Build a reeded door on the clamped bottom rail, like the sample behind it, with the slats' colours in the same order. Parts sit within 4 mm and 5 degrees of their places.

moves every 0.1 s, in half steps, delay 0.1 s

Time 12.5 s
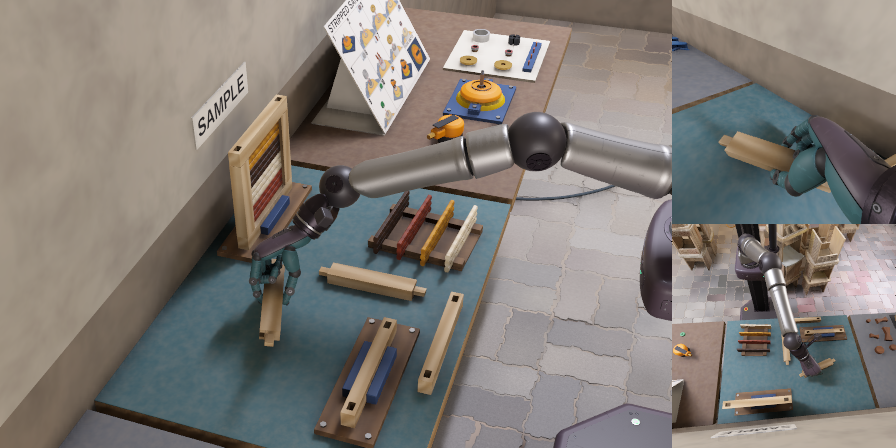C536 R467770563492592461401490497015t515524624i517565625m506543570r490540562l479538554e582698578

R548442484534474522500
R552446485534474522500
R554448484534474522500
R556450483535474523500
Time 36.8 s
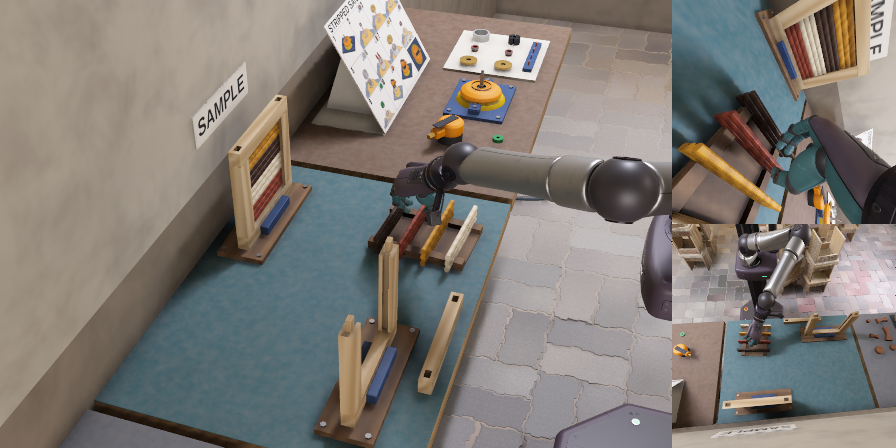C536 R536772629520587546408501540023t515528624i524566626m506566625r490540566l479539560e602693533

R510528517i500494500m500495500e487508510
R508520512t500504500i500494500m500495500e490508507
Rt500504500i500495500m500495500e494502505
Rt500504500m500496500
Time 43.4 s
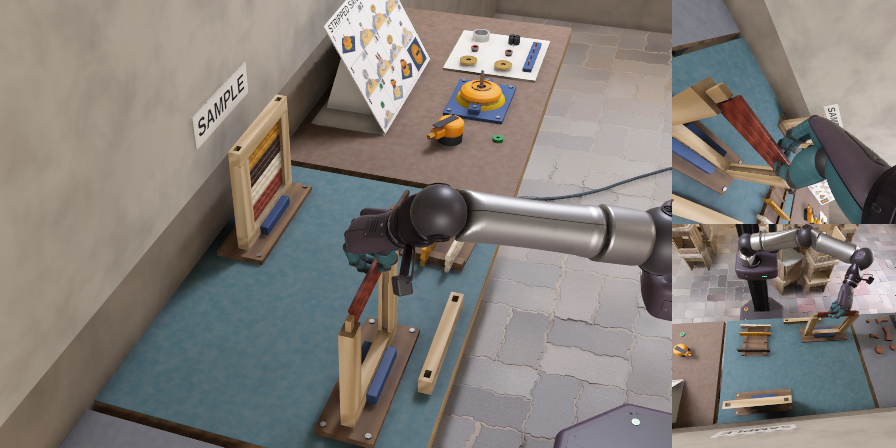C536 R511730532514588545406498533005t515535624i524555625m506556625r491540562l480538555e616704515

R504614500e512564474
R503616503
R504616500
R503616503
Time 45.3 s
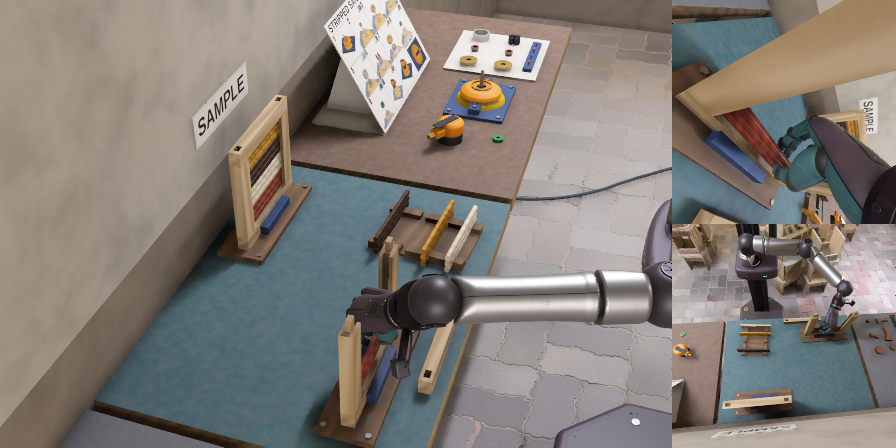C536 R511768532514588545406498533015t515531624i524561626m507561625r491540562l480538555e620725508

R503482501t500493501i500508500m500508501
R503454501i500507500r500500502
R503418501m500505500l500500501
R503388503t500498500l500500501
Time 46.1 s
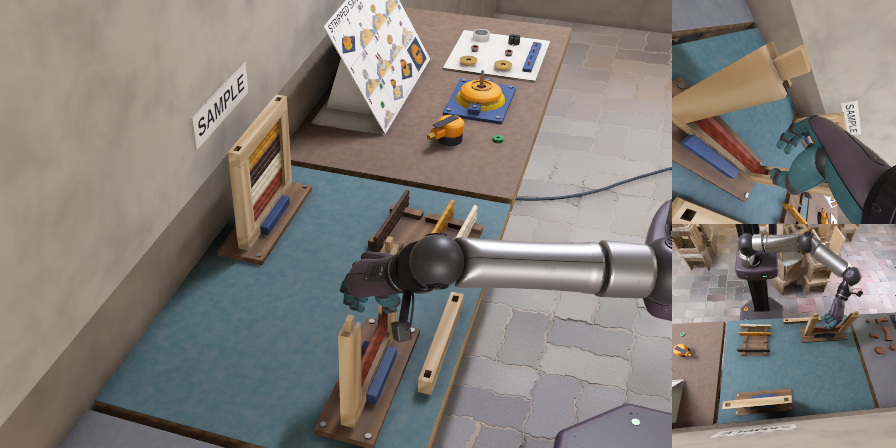C536 R511747531514588545406498533030t515524625i524569626m507569625r490540566l479538558e618714511

R514362526481502507500l500501501e505418524
R529376548476502509500e525416515
R544404577472502511500e546420505
R557440599470502512500e564426499
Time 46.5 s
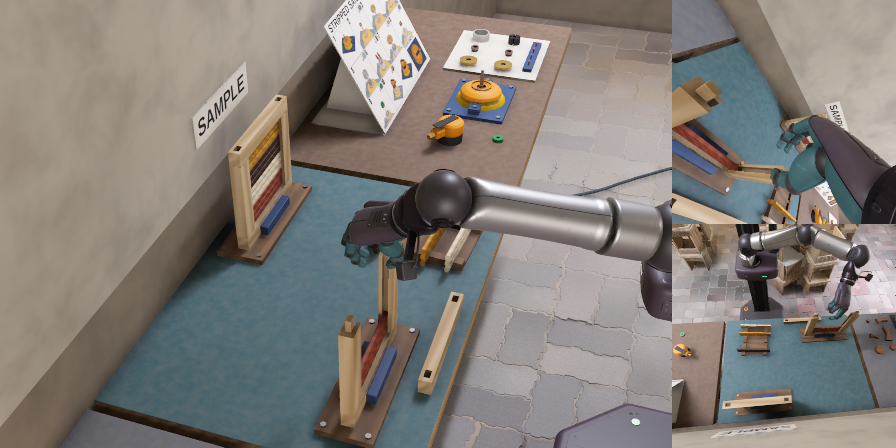C536 R512725534512592538406498533031t515524624i524569626m507570625r490541566l479539559e619700514

R564482616470502512500e569434497
R570514622468502512500e566438500
R570536624470502512500e559440508
R570548622470504512500e549436519
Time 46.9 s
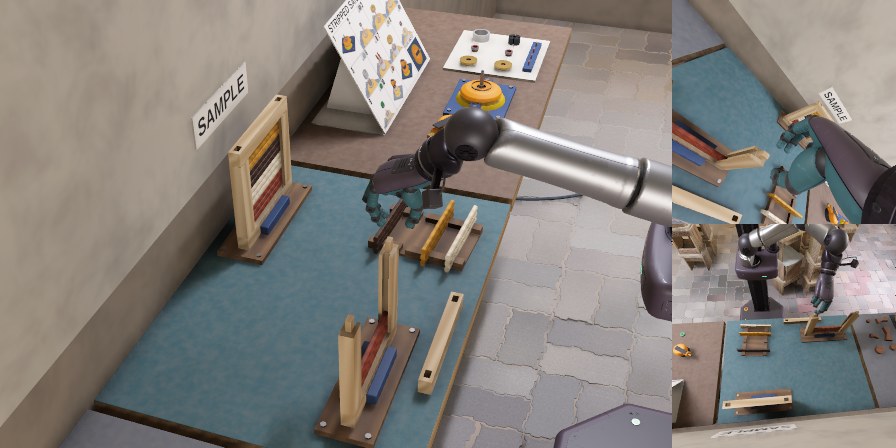C536 R523720553505598519406498535031t515524625i524569626m507570625r490541566l478539559e632686515

R569556620470504512500e538432531
R568560618470504512500e527426545
R568562618470502512500e517420560
R566564615469502510500
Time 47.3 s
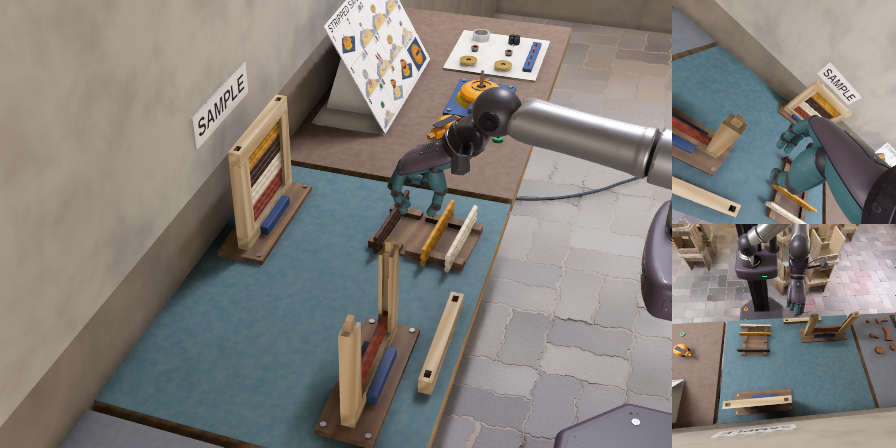C536 R533729572498600501407498536031t515524625i524569626m507570625r490541566l478539559e637674521

R566566615469504510500
R565568613470504512500e491412614
R565570613470504512500e478422625
R565570613470502512500e463438630
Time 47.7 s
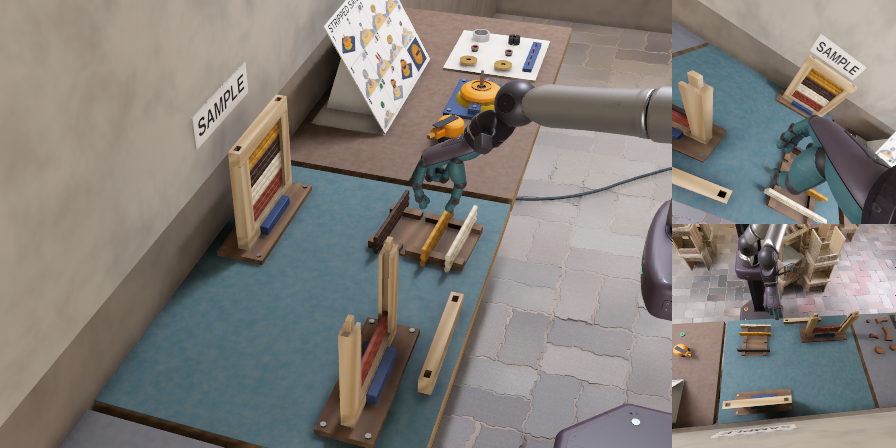C536 R543740590492598483408499538031t515524625i524569626m507570625r490541566l478539559e636659539

R565570611470502512500e444460623
R564572609470502512500e421486611
R554580594473502513500e399514595
R539590570475502512500e386540581
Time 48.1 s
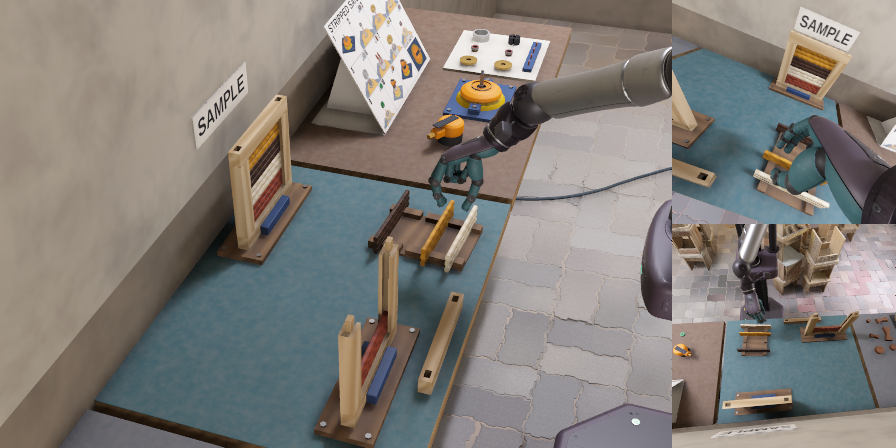C536 R552750605487594469408500539031t515524625i524569626m507570625r490541566l478539559e629655554

R525590544480502509500e392550563
R515578524487502506500e416548541
R509554509
R506530504
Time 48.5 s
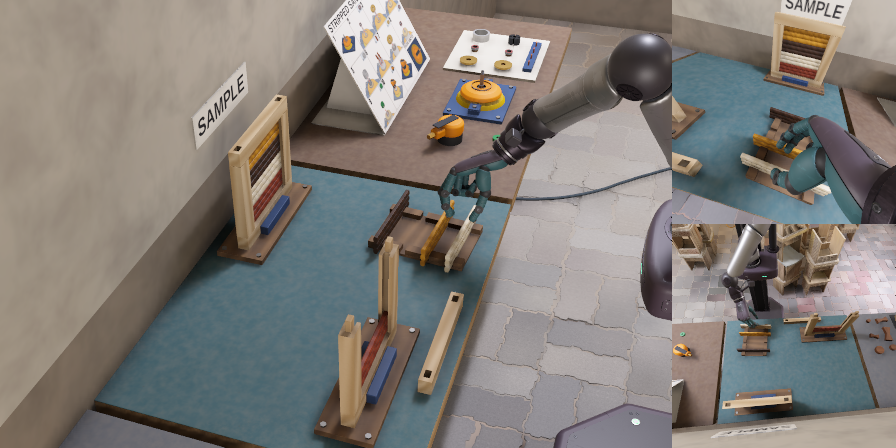C536 R556764613482589457408500540031t515524625i524569626m507570625r490541566l478539559e612661565

hold
hold
hold
hold
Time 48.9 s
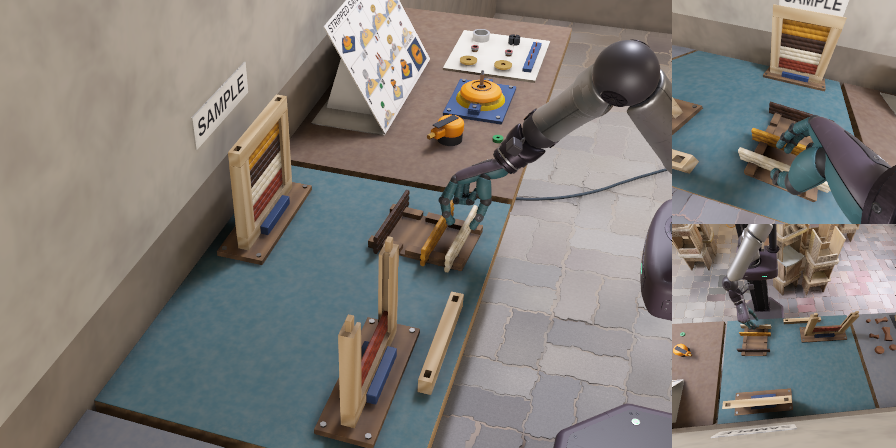C536 R557768614481588457409500540031t515524625i524569626m507570625r490541566l478539559e608664566

Re509490514
Re524472537
Re538458558
Re545454569
Re549458572
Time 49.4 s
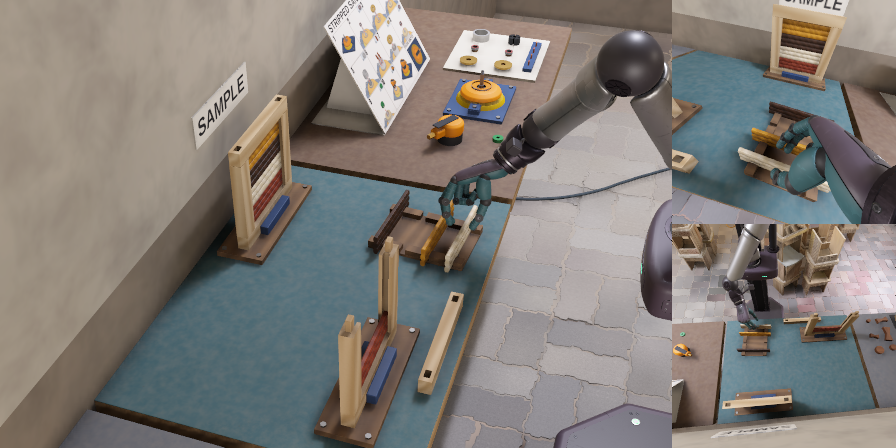C536 R557768614481588457409500541031t515524625i524569626m507570625r490541566l478539559e613658574

Re548464570
Re546470567
Re543476564
Re542480562
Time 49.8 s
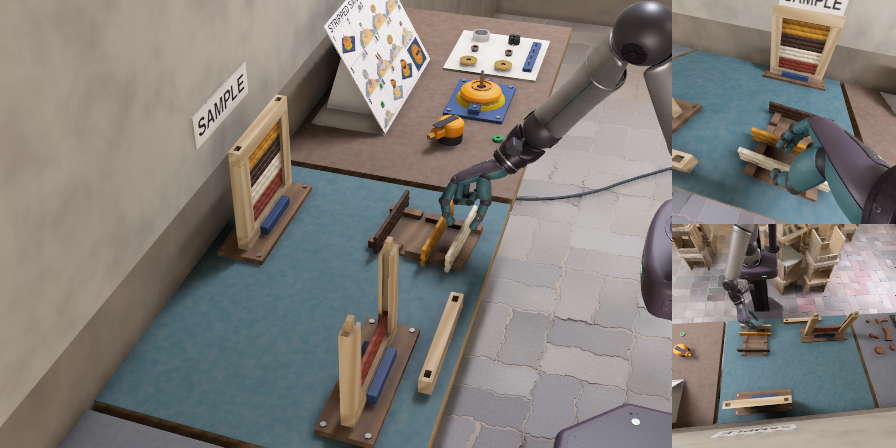C536 R557768614481588457409500541031t515524625i524569626m507570625r490541566l478539559e620653585

Re538484559
Re538486558
Re532490549
hold
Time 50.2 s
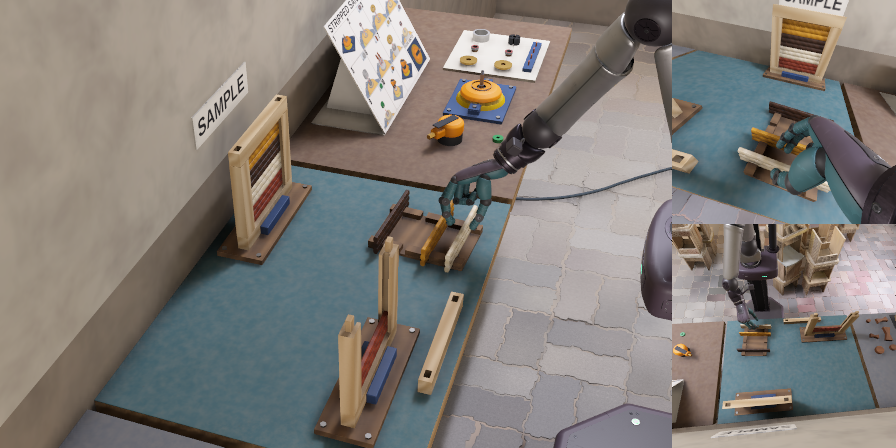C536 R557768614481588457409500540031t515524625i524569626m507570625r490541566l478539559e625651592

hold
hold
hold
hold
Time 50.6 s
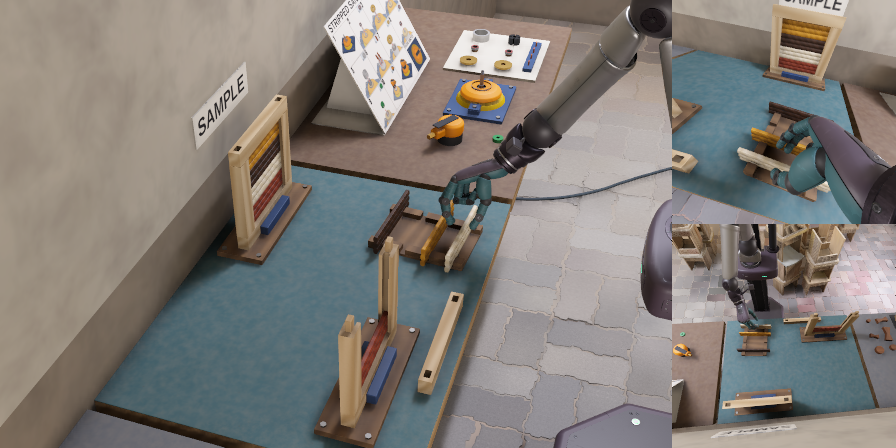C536 R557768614481588457409500540031t515524625i524569626m507570625r490541566l478539559e628650596

R496518491t500506500i500494500m500495500
R489538481
R488548475i500494500m500495500
R490542478t500505500i500494500m500495500
R496530486t500504500i500494500m500495500
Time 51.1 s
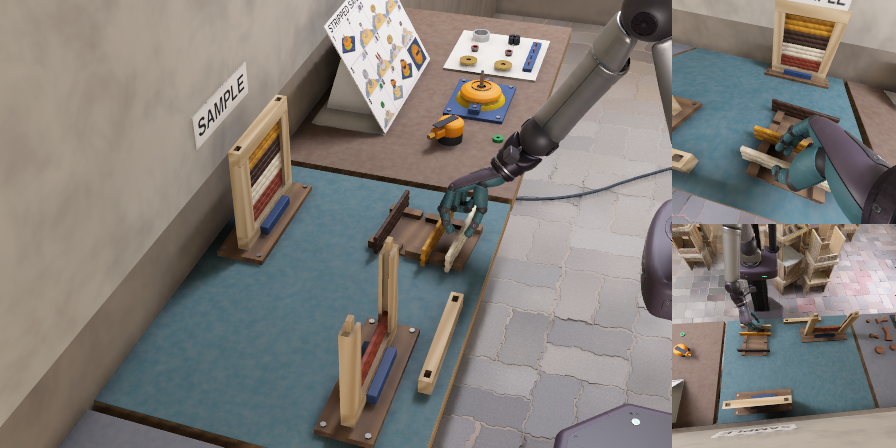C536 R555773611481588457408500540020t515530625i524564626m507565625r490541566l478539559e623652596

R498520492t500505500i500494500m500495500
R500510496t500505500m500495500
Rt500504499i499497499m500498499
Rt501512496i498493497m499495497r500500498l500500499
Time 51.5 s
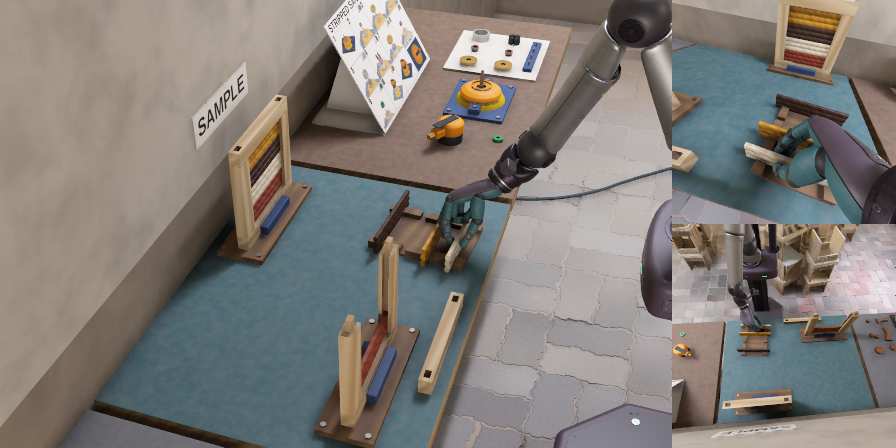C536 R554777609481588457409500540008t515535625i524557626m507558625r490541566l478539559e619655597

Rt502519492i498489496m499492496r500500497l501500497
Rt502517493i498490496m499493497
Rt502517493i498489496m500493497r500500497l501501497
Rt502517494r500500497
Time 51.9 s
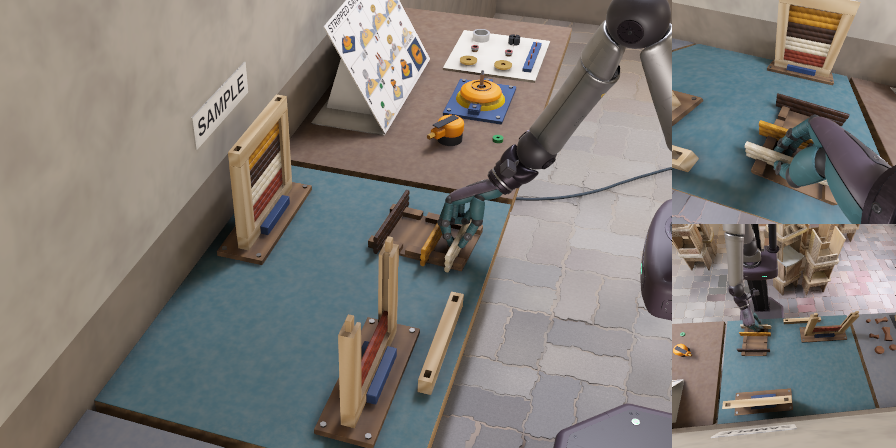C536 R554777609481588457409500540005t515537624i524556625m506557624r490540563l479539557e619655596

Rt502518493m500493497l500501498
Rl501498499
hold
hold
hold
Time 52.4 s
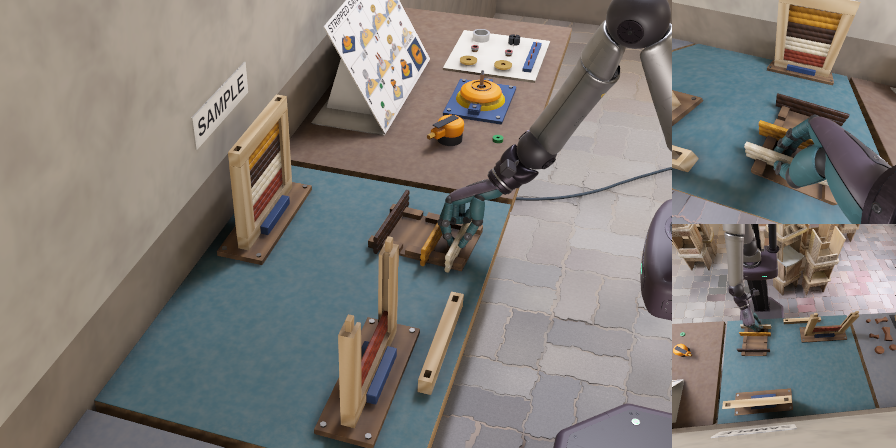C536 R554777609481588457409500541005t515537624i524556625m506557624r490540561l479538554e619655596

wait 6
R502484499
R502466499
R502436499
R501410497
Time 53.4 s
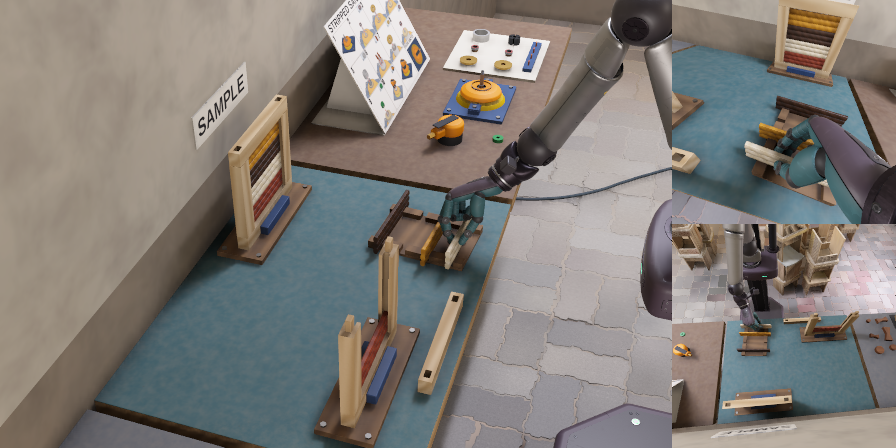C536 R554773609481588457409500540005t515537624i524556625m507557624r490540561l479538554e623652595

R492388484500498500500
R484378466
R473376446
R466380436500498500500
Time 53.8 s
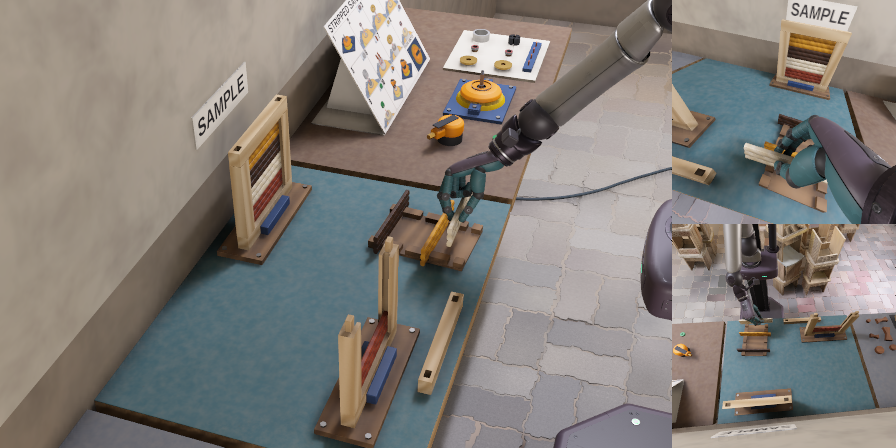C536 R552757606482588456408500540005t515537624i524556625m507557624r490540561l479538554e635646592

R461386425
R458392418500498500500
R456398410501498502500
R454404405
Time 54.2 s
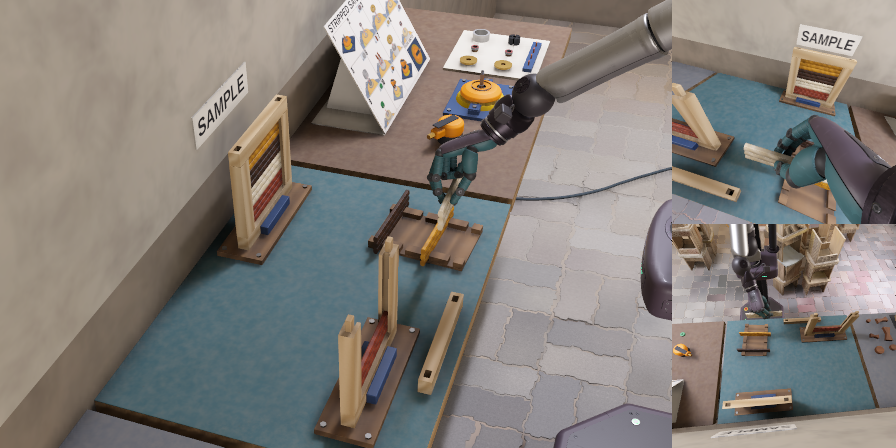C536 R546739593482588457408501538005t514537624i524556625m507557624r490540561l479538554e648643586

R449414398498498501500
R446424393498498501500
R444436387
R442448384500498500500
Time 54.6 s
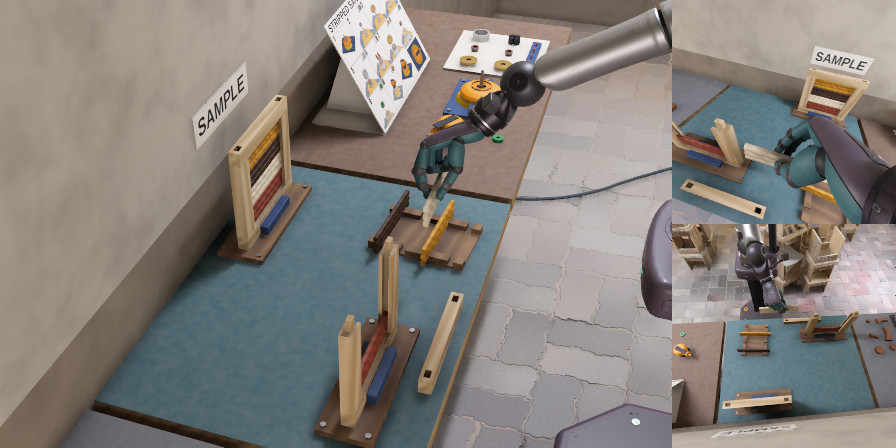C536 R537725577483588456407500537005t514537624i524556625m507557624r490540561l479538554e652642583

R440458380500498500500
R439464378
R439466378498498501500
R439466378
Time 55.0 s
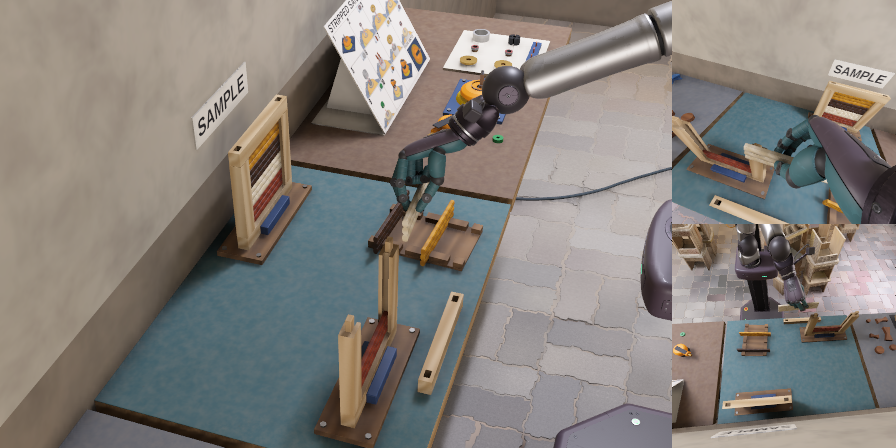C536 R526718555484588456407501536005t514537624i524556625m507557624r490540561l479538554e644644576

R439464378499498503500
R439460378e447528434
R440458380501496502500e446532430
R443462381e444538431
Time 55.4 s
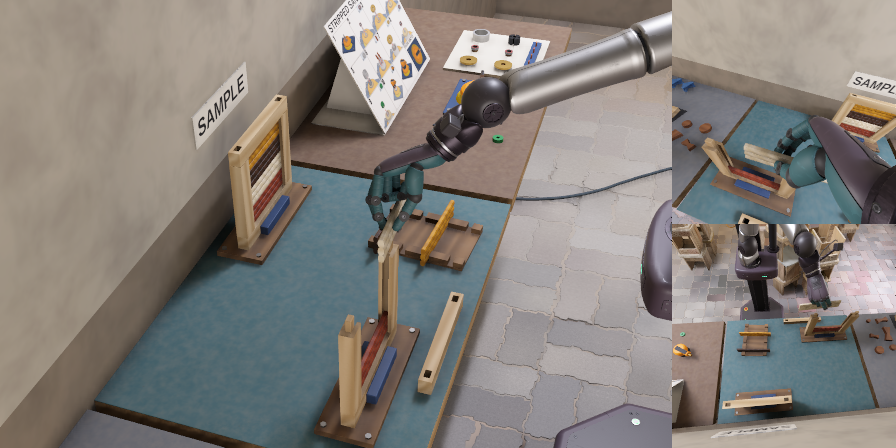C536 R516713537484588456406500535005t514537624i524556625m507557624r490540561l479538554e638647569

R450488396
R461518415498498501500
R475540446
R489544472
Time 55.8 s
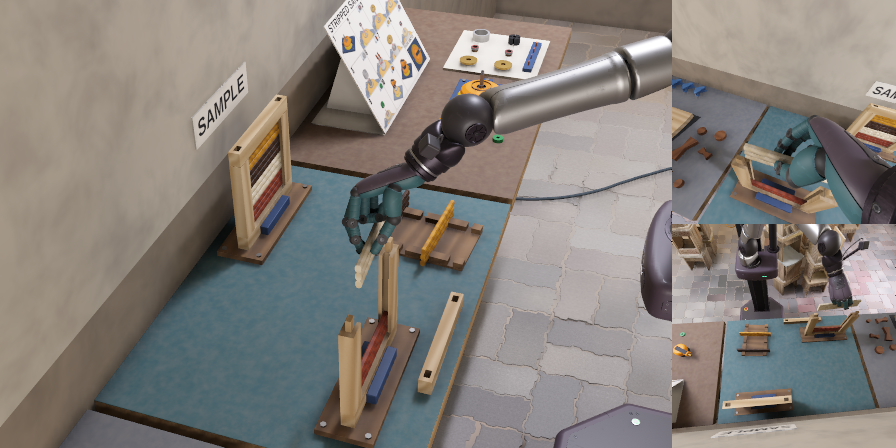C536 R508712520485588456406500533005t514537624i524556625m507557624r490540561l479538554e629653559

R498532492
hold
hold
hold
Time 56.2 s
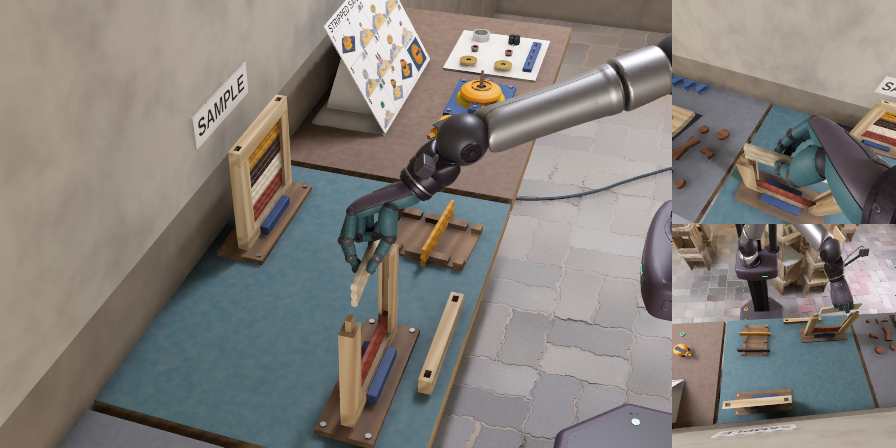C536 R507717518484588455406500533005t514537624i524556625m507557624r490540561l479538554e626655557

hold
R503498501
R503500501503504501500
R504502500505508502500
R504502500508512503500
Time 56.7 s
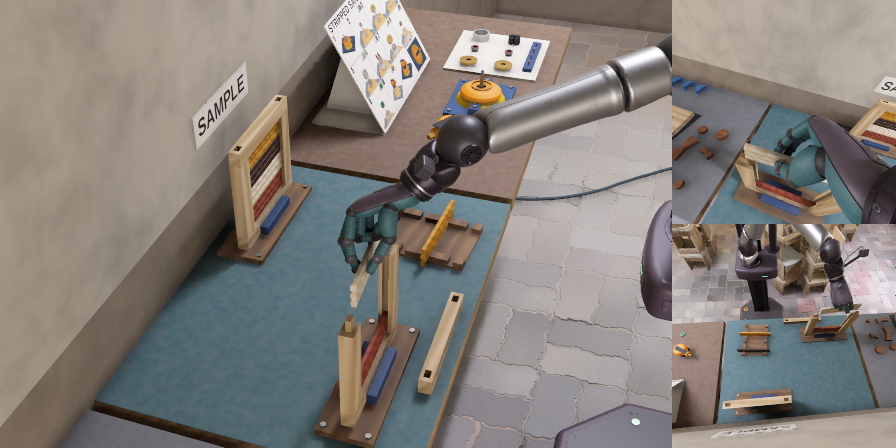C536 R507718518483589457406499535005t514537624i524556625m507557624r490540561l479538554e626655555

R505502502506510504500
R503504503
R503506503
R503510503501502502500
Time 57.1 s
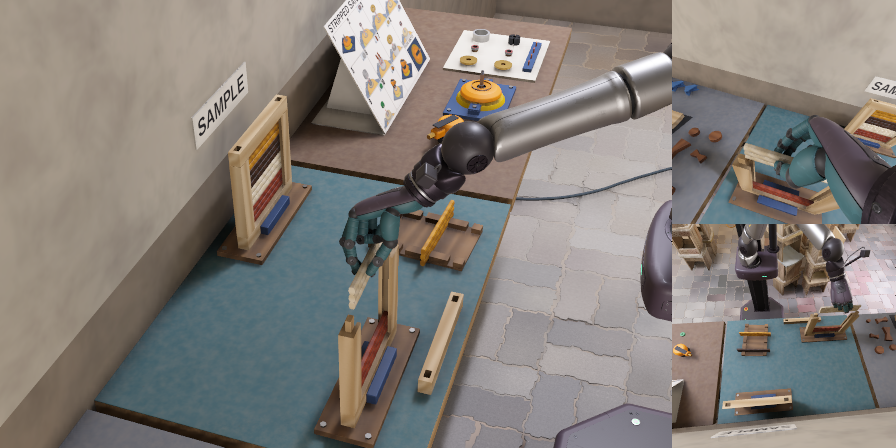C536 R507718518480589460408497539005t514537624i524556625m507557624r490540561l479538554e628656553

R503514501
R503520501
R503526501
R503532501
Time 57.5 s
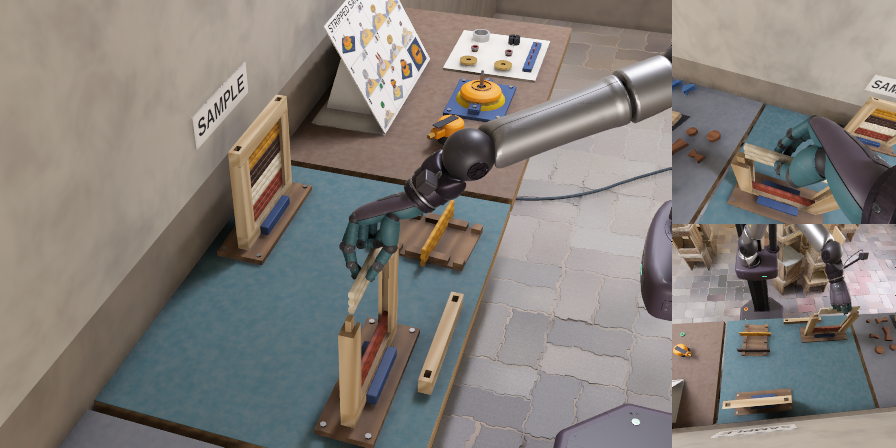C536 R507722518480589460408496539005t514537624i524556625m507557624r490540561l479538554e627656551

R503536501
R503550501
R503574503
R503596503
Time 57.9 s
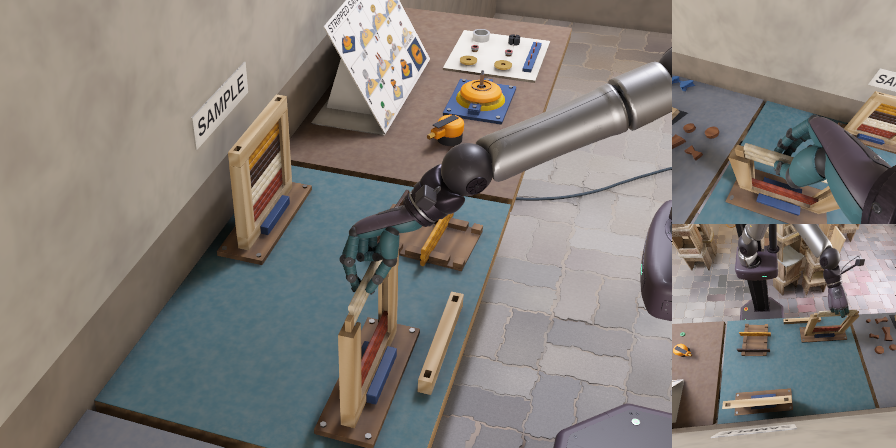C536 R507730518480589460408496539005t514537624i524556625m507557624r490540561l479538554e626658550

R503608501
R503612501
R503614503
R503598503
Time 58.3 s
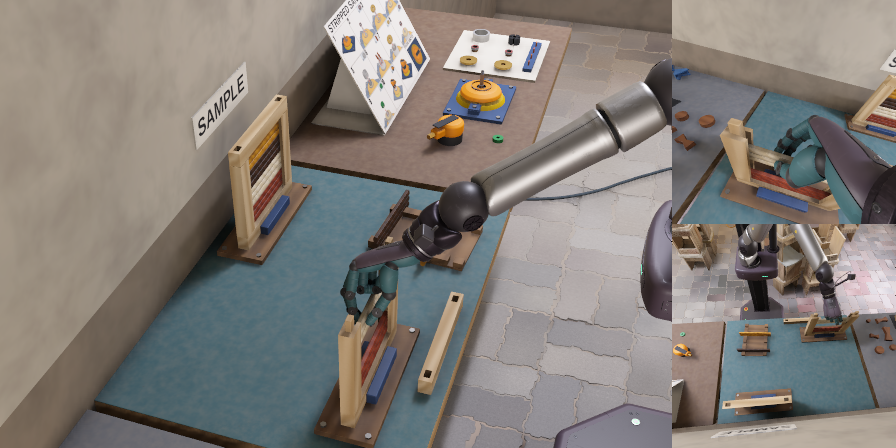C536 R507746518480589460408496539005t514537624i524556625m507557624r490540561l479538554e622661547

R503570503
R503538501
hold
R503504501
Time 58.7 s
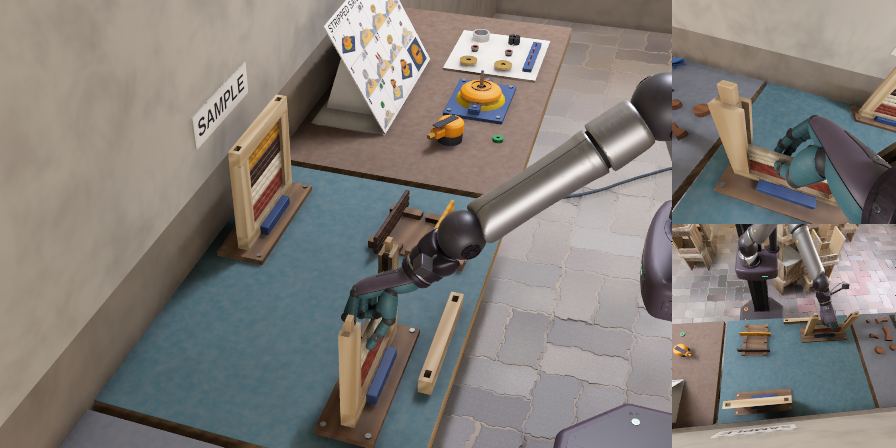C536 R507758518479589460408496539005t514537624i524556625m507557624r490540561l479538554e617666544

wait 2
Rt502514495i498492497m500495497
R503496501t501505498i499497499m500498499
Rt500499500i500501500m500501500
Rt500497500i500503500m500503500
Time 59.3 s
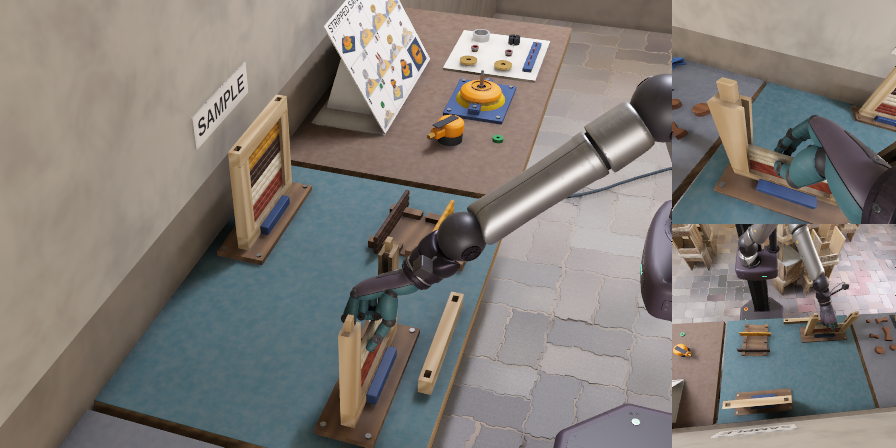C536 R507758518480589460408496539007t514535624i524557625m507558625r490540561l479538554e617666544

Rt500496500i500505500m500504500
hold
Ri500504500r500500501l500500501
Rm500501501r500500502l500500503
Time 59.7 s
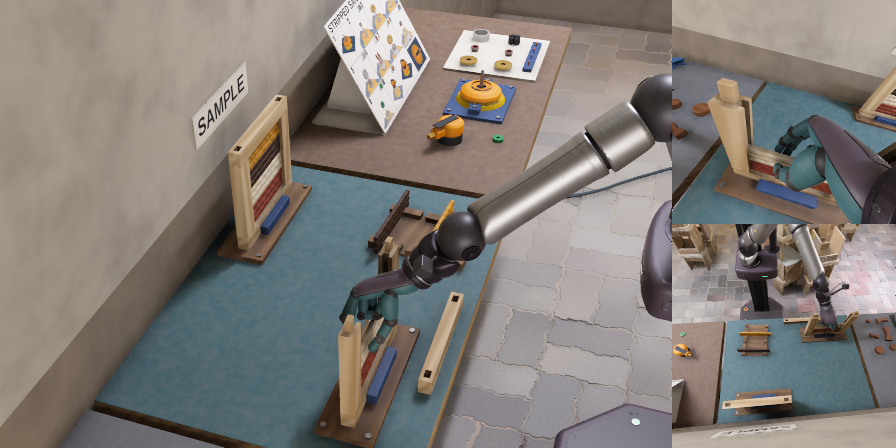C536 R507758518480589460408496539015t514532624i524562625m507562625r490540561l479538555e617666544

R503482503t501492501i500508500m500508501
R503452503r500500502l500501503
R503416503r500500502l500501503
R503386503r500500502l500500501
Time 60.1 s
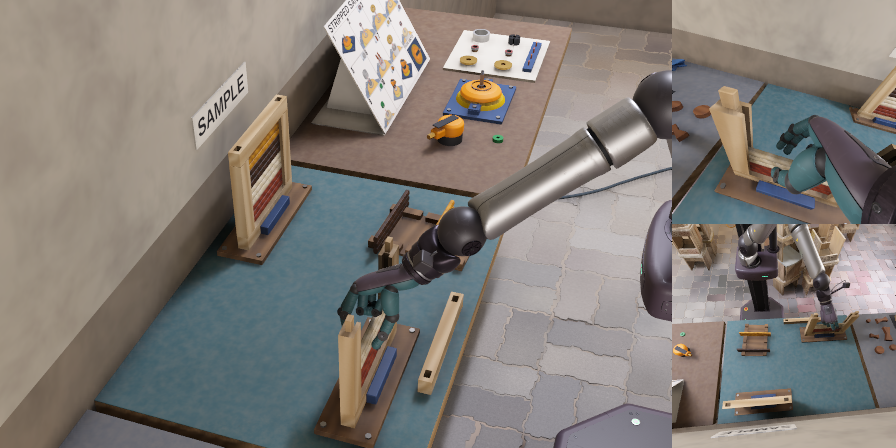C536 R507754518479589460408496539029t515525624i524569625m507569626r490540563l479538558e618665545

R506374517r500500502l500500501
R507370539
R511380567497500499500
R514390588m499500500
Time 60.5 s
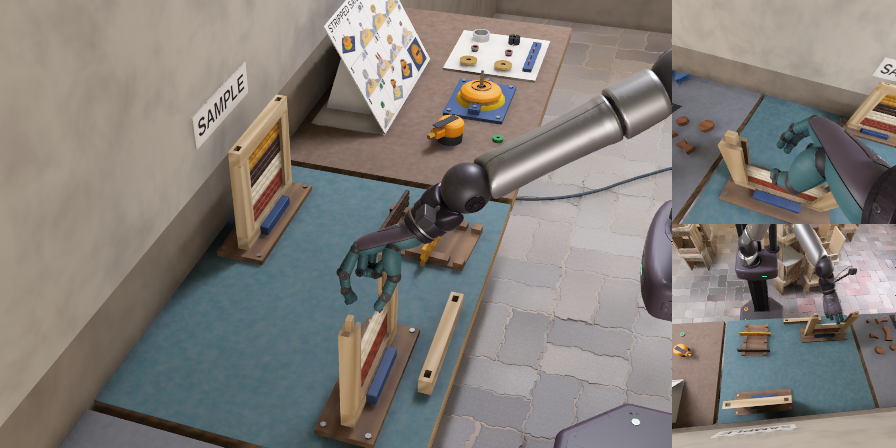C536 R507734522479589460408496539031t515524625i524570625m507570626r490540566l478539559e624658550

R517406604
R521420616497500499500
R522442624
R522462633498500501500
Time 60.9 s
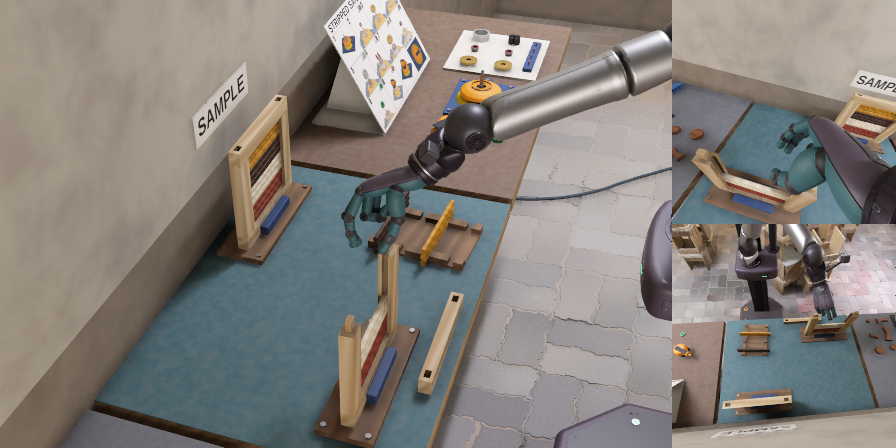C536 R510719538480589459408498540031t515524625i524570625m506570626r490540566l478539559e630651563

R521490636496500502500
R521514636
R522538633497500499500
R521556627497500499500
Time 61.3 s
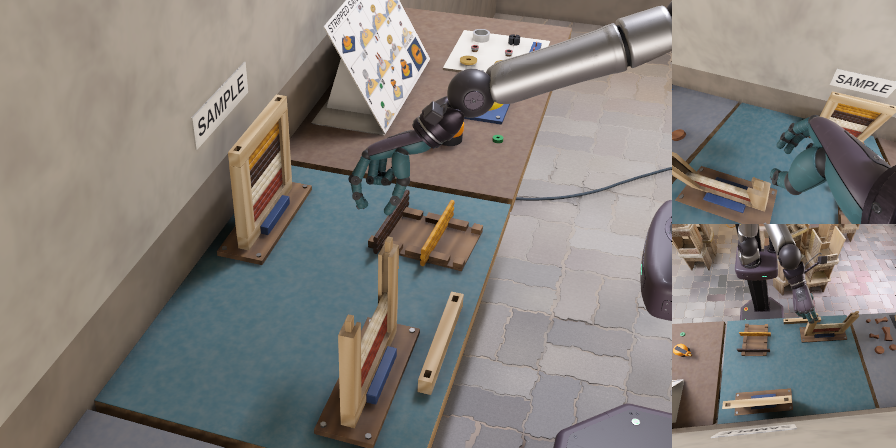C536 R513719563480588457408498539031t515524625i524570625m506570626r490540566l478539559e634647577

R521568622
R520576619
R521580616498502501500
R521582616
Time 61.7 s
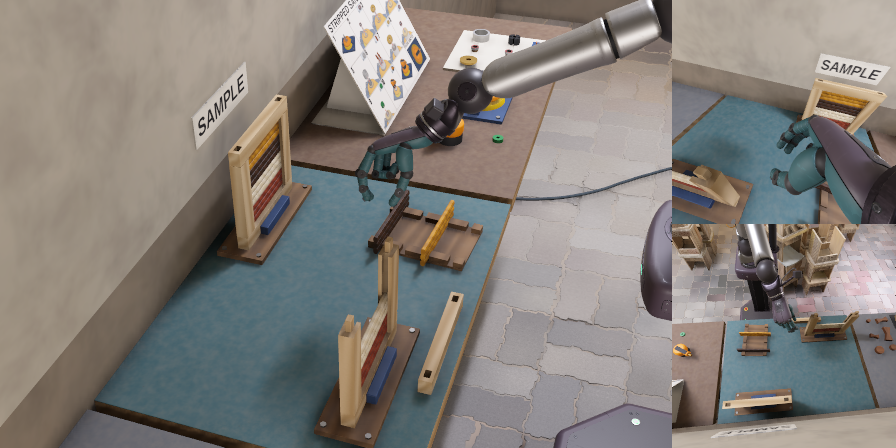C536 R516731582480588456408499540031t515524625i524570625m506570626r490540566l478539559e631648587

R520580619496500502500
R520576621e475524589
R520570625496500500500e478528590
R520566625
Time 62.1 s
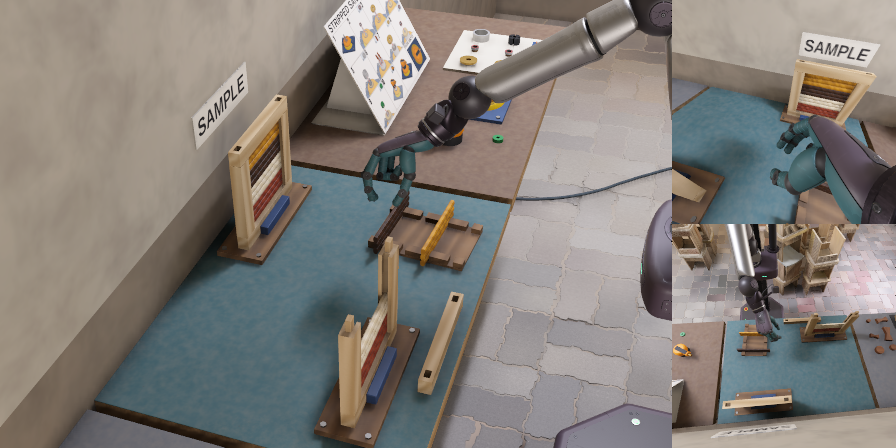C536 R518742599480587455408499540031t515524625i524570625m506570626r490540566l478539559e628650598

R521564627
R520564625498500501500
R520570614
R516580592498500501500
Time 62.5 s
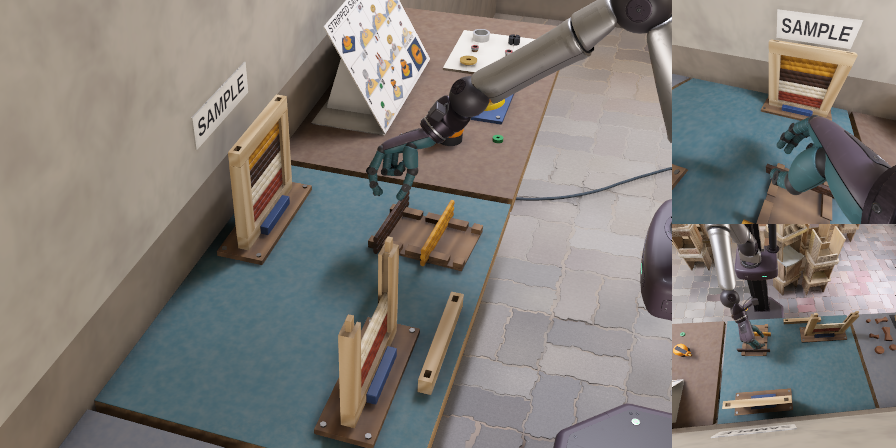C536 R521753619480586453408500540031t515524625i524570625m506570626r490540566l478539559e625656613

R513582562
R507572534
R504552514
R502528504500502500500
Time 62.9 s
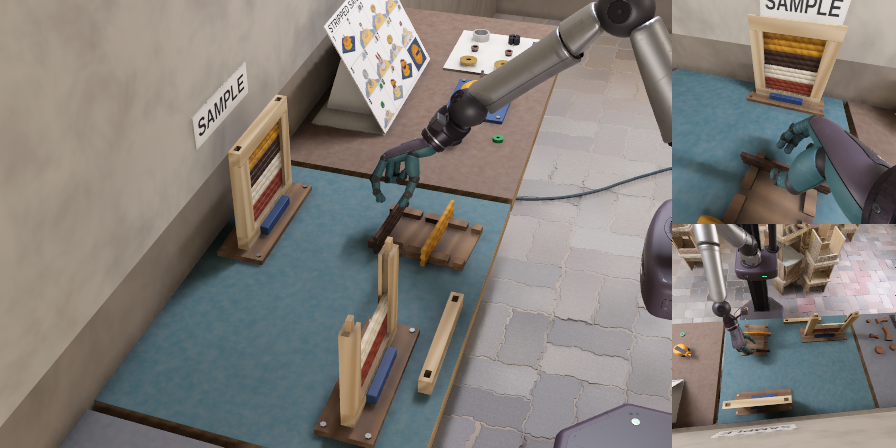C536 R523766629480586453408500540031t515524625i524570625m506570626r490540566l478539559e623664626

hold
hold
hold
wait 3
R502500499
